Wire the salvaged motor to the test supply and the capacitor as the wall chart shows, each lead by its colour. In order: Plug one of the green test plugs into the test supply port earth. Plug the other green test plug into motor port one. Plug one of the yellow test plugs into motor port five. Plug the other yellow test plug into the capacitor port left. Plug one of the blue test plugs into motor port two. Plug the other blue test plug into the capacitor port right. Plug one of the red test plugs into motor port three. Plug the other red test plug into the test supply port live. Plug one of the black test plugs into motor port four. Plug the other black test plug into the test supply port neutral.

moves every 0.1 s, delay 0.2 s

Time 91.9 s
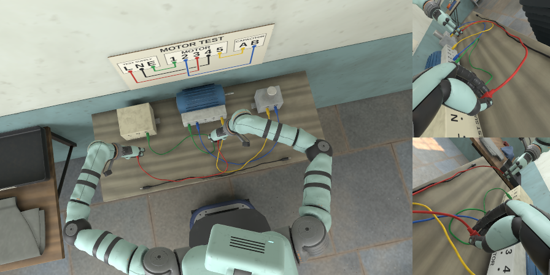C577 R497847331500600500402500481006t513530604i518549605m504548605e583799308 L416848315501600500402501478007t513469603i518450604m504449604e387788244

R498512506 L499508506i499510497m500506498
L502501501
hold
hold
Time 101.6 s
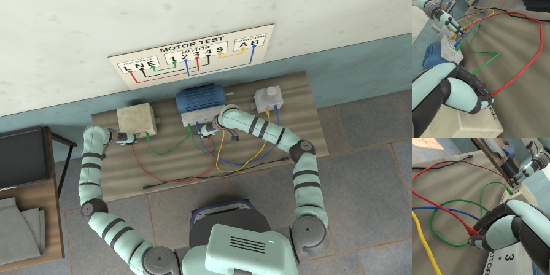C577 R492854336499600500402499481007t513529605i518549605m503549605e578802307 L411853329500600500402500480003t517468604i517454605m503451606e396793257

R500498502499499500500 Lt499496498
R499497508499498500500 Lt499497498i500502499
R499496512499497500500 Lt499497499i500501500
R499497511499497500500 Lt499498499m501503499
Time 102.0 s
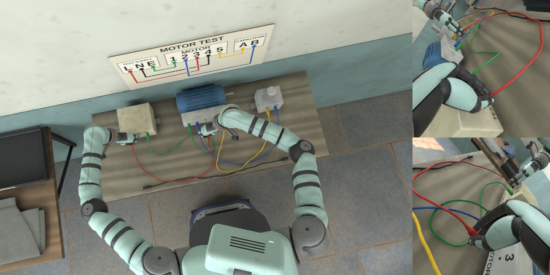C577 R492854337499600499402499479007t513529605i518549605m504549605e575802307 L411853329500600500402500480003t517468604i518454605m503451606e396793257

R499498507t501508497 Lt500495498i500503499
Lt500493497m501504498
Rt501509497i500494498m500497499 Lt500492498i500504498
R501498499t501511497i499493498m500496499 Lt500494498
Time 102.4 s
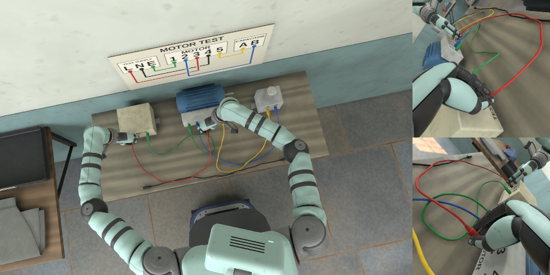C577 R491853342500600498403499476007t513529605i518549605m504549605e571801308 L411853329500600500402500480003t517468603i518454605m503451606e396793257

Rt501512496i499492497 Lt500495499i499502499
R501498500t501513496m500496498 Lt496495498i499504499
R500499503500499500500t501512496 Lt496496499i500503499
R500499505t501511496 Lt497495499i500504499
